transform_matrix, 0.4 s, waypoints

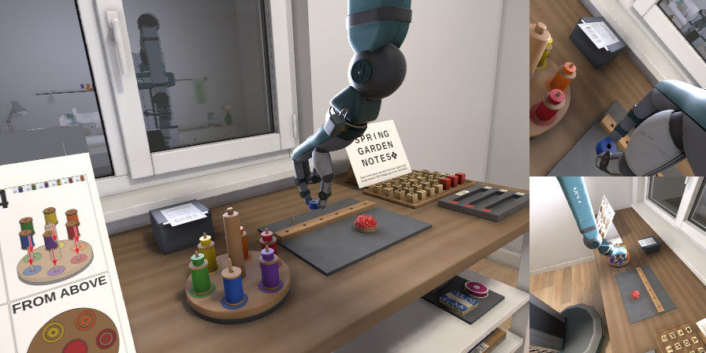R 537 121 131, 0 0 -100, 98 22 0, 7, tips 16 31 125, 15 61 126, 7 45 65. Base. Camera 97 427 323, 87 -42 -26, -45 -89 -9
matrix: -0.221 0.975 -0.001 0.537 0.975 0.221 -0.004 0.121 -0.003 -0.002 -1.000 0.131; gripper: 0.007; thumb: 0.016 0.031 0.125; index: 0.015 0.061 0.126; middle: 0.007 0.045 0.065
base: 0.000 0.000 0.000

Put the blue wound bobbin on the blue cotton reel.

matrix: -0.524 0.852 0.000 0.497 0.852 0.524 -0.005 0.288 -0.004 -0.003 -1.000 0.137; gripper: 0.000; thumb: 0.016 0.037 0.123; index: 0.016 0.053 0.124; middle: 0.007 0.045 0.066
